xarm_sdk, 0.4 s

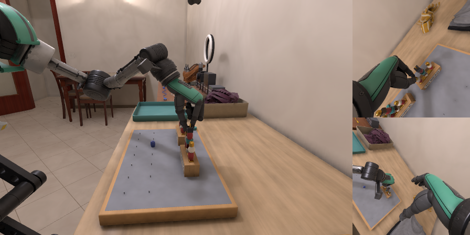R 552 4 426, 0 0 -100, 86 52 0, 96, tips 15 -12 123, 21 106 124, 4 106 125, -13 107 122, -28 104 102. L 607 120 129, 1 0 -100, -97 26 -1, 0, tips 15 -40 125, 16 -53 126, 6 -43 74, -10 -40 66, -22 -39 59. Camera 576 -359 319, -1 95 -32, 100 1 1
right.set_servo_cartesian([552.3, 4.0, 426.0, -179.8, -0.1, 121.1])
right.set_gripper_position(850)
right.move_thumb(14.9, -12.0, 123.1)
right.move_index(21.1, 105.6, 124.2)
right.move_middle(3.9, 106.3, 125.3)
right.move_ring(-12.5, 106.7, 121.6)
right.move_little(-28.1, 104.4, 102.2)
left.set_servo_cartesian([606.8, 119.7, 129.4, -179.6, 0.0, -105.0])
left.set_gripper_position(0)
left.move_thumb(15.0, -40.4, 124.6)
left.move_index(16.3, -53.2, 126.1)
left.move_middle(6.2, -43.3, 74.0)
left.move_ring(-9.6, -39.8, 66.3)
left.move_little(-21.7, -38.6, 59.2)

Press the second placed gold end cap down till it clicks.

left.set_servo_cartesian([607.0, 120.6, 113.0, -179.6, 0.0, -105.0])
left.move_thumb(16.2, -49.1, 121.4)
left.move_index(17.7, -45.7, 123.3)
left.move_middle(6.2, -43.3, 71.0)
left.move_ring(-9.6, -40.1, 62.4)
left.move_little(-20.9, -39.5, 56.7)
